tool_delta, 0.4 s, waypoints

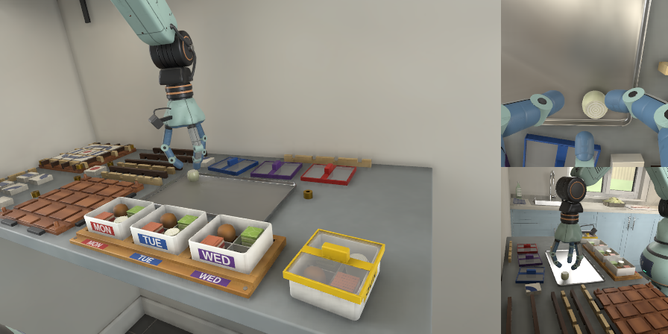R -167 228 715, 0 100 -2, -54 1 84, 41, tips 0 -28 146, 25 14 147, -24 14 146. Base. Camera 1146, -4 34 94, 99 11 0

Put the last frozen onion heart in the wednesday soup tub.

R490519504500498500501t500499500i501501500m500500500 B499500500
